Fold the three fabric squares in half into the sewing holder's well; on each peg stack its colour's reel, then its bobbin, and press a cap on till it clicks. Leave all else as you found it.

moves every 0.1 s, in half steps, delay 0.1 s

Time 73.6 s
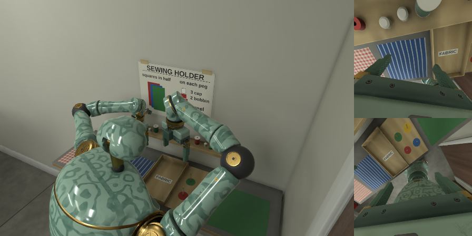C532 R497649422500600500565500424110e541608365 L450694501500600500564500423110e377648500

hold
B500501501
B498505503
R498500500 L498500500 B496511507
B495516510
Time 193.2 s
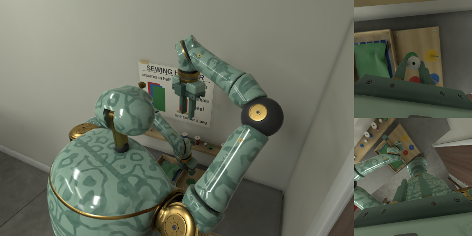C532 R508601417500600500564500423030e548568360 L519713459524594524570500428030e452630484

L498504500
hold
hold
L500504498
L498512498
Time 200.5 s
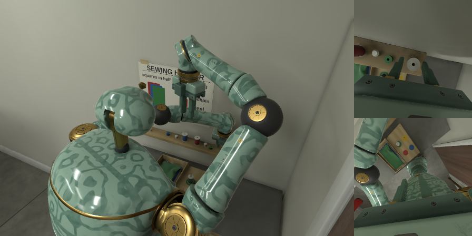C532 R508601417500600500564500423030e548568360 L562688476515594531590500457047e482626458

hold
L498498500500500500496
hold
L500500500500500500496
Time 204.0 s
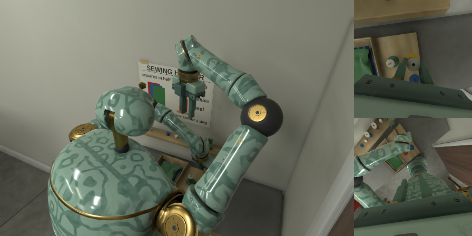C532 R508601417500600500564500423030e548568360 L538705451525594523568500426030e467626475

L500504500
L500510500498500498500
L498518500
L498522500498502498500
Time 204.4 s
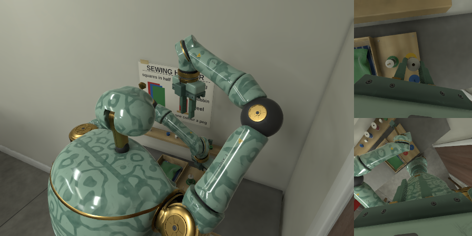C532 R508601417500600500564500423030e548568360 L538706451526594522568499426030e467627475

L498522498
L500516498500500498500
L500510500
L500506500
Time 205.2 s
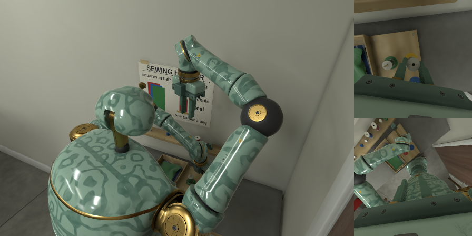C532 R508601417500600500564500423030e548568360 L538712451527594522567498426030e467632475

L500506498
L498506500
hold
L500500500
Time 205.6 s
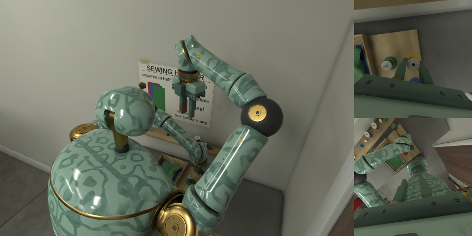C532 R508601417500600500564500423030e548568360 L538713451527594522567498426030e467633475

hold
hold
L498504498
L498510498
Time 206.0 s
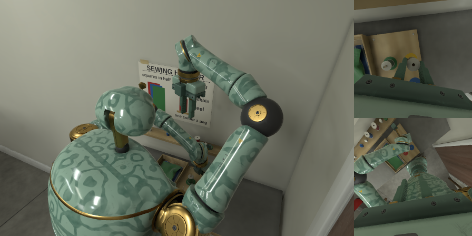C532 R508601417500600500564500423030e548568360 L538713451527594522567498426030e467633475

L498520500
L500526500
L500528500
L500526500
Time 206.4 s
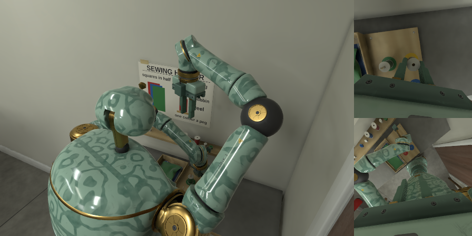C532 R508601417500600500564500423030e548568360 L538718451527594522567498426030e467636474

L498526498
L498528498
L498524500e505510493
L500518500
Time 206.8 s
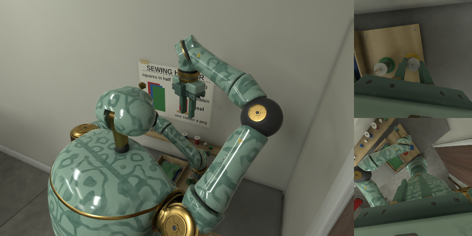C532 R508601417500600500564500423030e548568360 L538724451527594522567498426030e467640473

L500514500
L498512500
hold
hold
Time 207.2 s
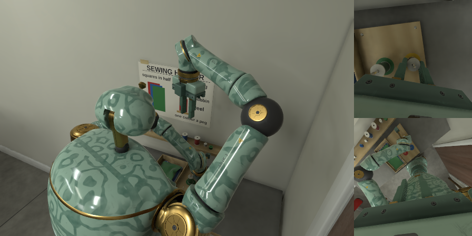C532 R508601417500600500564500423030e548568360 L538727451527594522567498426030e468642472

hold
L500498500500500500517
hold
hold
hold
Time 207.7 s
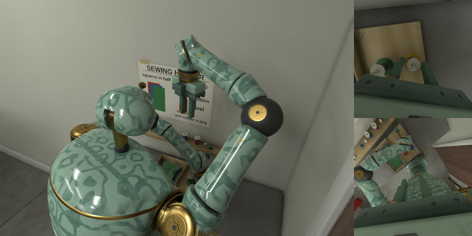C532 R508601417500600500564500423030e548568360 L538727451527594522567498426047e468642472

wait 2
L498492498
L498482498
L500474500
L500468500
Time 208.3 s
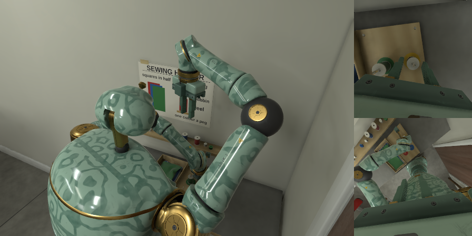C532 R508601417500600500564500423030e548568360 L538725451527594522567498426047e468640473

L500454498
L499442496
L496426499500498502500
L493410503500496502500
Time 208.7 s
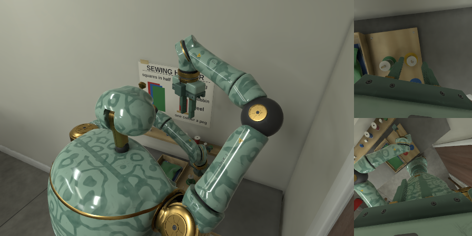C532 R508601417500600500564500423030e548568360 L538714450527594522567498426047e467634474

L487404518502490502500
L479406531502484502500
L472416544502478502500
L469424552500476502500
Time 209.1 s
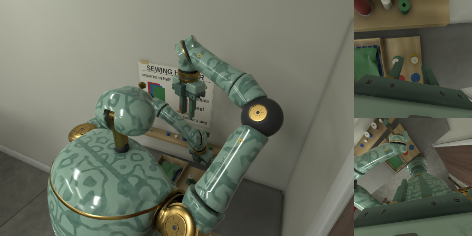C532 R508601417500600500564500423030e548568360 L534695455524594525573499432047e463621477

L467428563500474502500
L467434576500474502500
L472450584500474502500
L479466586500478500500
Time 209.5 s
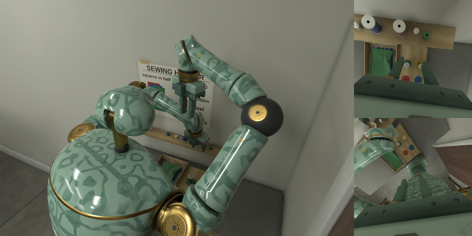C532 R508601417500600500564500423030e548568360 L528680470518594529585500447047e454610481

L492488574502484500500
L500504559
L507514544500496500500
L507514534500496500500
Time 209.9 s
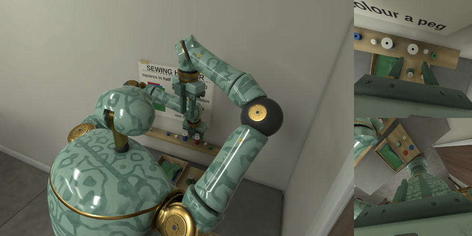C532 R508601417500600500564500423030e548568360 L526679484515594530589500455047e449610484

L506512525
L505512517
L503506509
hold
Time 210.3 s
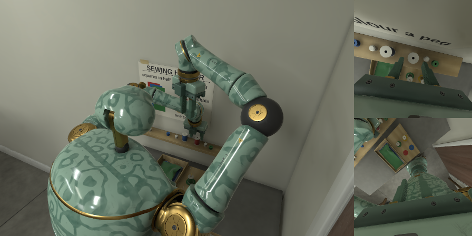C532 R508601417500600500564500423030e548568360 L528681489515594530590500457047e450613484

hold
hold
L500502502
L501508504
L503514507
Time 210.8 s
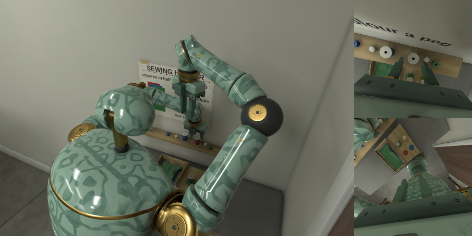C532 R508601417500600500564500423030e548568360 L528682490515594531590500457047e450613484

L503518507
L501520506
L501520506
L501516506
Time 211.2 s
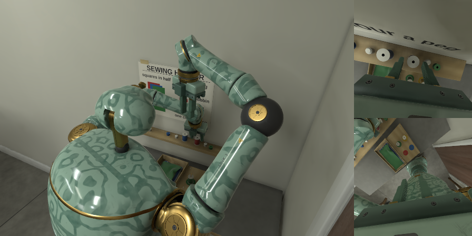C532 R508601417500600500564500423030e548568360 L529685491515594531590500457047e450616484

L501512504
hold
hold
hold
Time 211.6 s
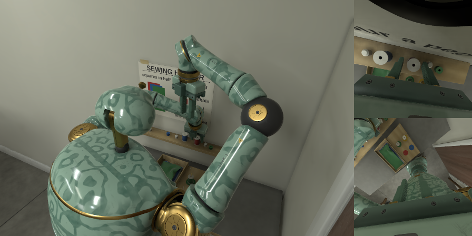C532 R508601417500600500564500423030e548568360 L529688492515594531590500457047e451618485

L500498500500500500496
hold
L500500498500500500496
hold
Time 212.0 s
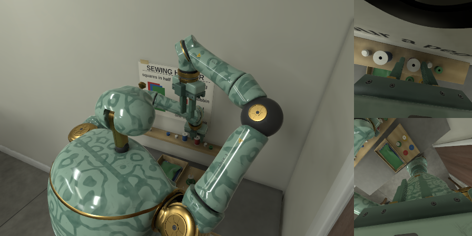C532 R508601417500600500564500423030e548568360 L529688492515594531590500457043e451618485

L498500498500500500496
L498498500
L500498500500500500496
L500498500
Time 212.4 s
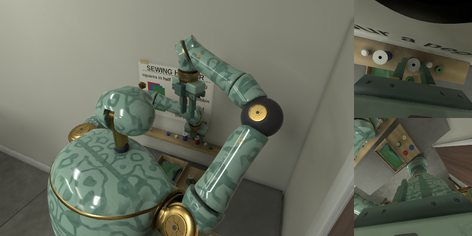C532 R508601417500600500564500423030e548568360 L529688492515594530590500457035e451618485

L500500500500500500496
hold
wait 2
L498498498500500500496
hold
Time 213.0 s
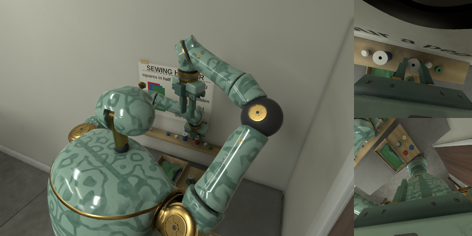C532 R508601417500600500564500423030e548568360 L529688492515594530590500457030e451618484

hold
L500500500
hold
L500494498
L498486498
L497480495
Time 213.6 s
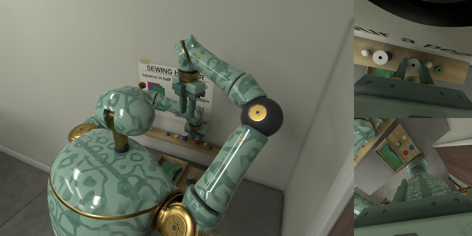C532 R508601417500600500564500423030e548568360 L529688492515594530590500457030e451618484

L496480489
L490480476
L481484458e492472499
L476492439500506500500
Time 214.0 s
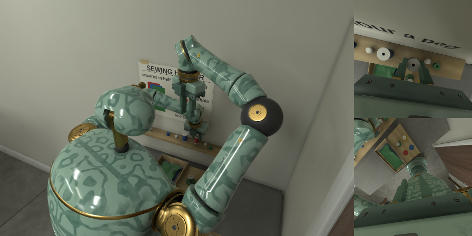C532 R508601417500600500564500423030e548568360 L528684490515594530590500457030e450615485

L474504425500516500500
L475514419500524500500
L476522417500528502500
L474528414500528502500
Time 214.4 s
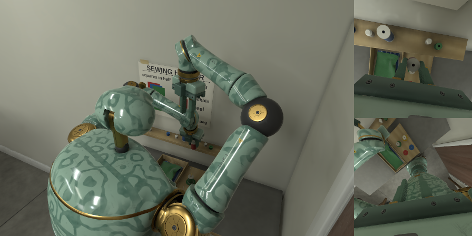C532 R508601417500600500564500423030e548568360 L522685475518594530585500448030e448611485

L472532412498526500500
L471534410498524500500
L470536412500520500500
L473538420500518500500
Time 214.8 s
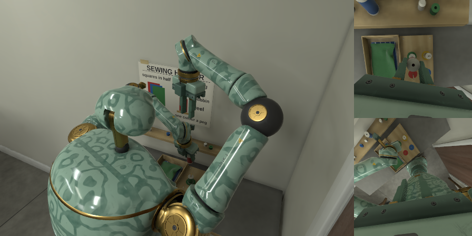C532 R508601417500600500564500423030e548568360 L516691457523594525573500432030e450614484

L477538433500516502500
L482534450500512502500
L486530463498508500500
L489522472498506500500
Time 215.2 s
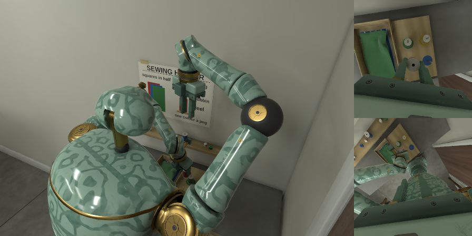C532 R508601417500600500564500423030e548568360 L511699442525594523565501424030e456618482

L491518480500504500500
L494514485
L496510489500502500500
L497506493
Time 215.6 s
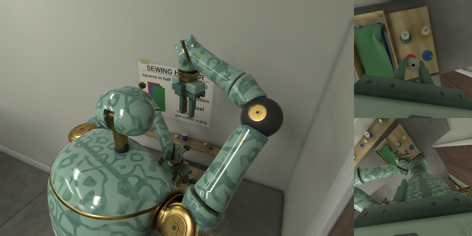C532 R508601417500600500564500423030e548568360 L509704438526594522563500422030e458621481

hold
hold
hold
L498504500
L496512499
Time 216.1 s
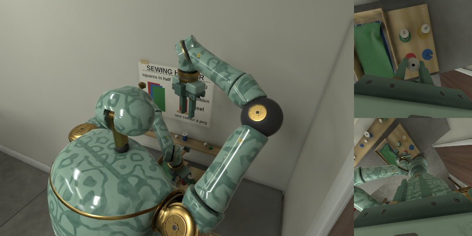C532 R508601417500600500564500423030e548568360 L509705437526594521562500422030e459622481

L496520499500500498500
L496524499
L496522499
L498516500
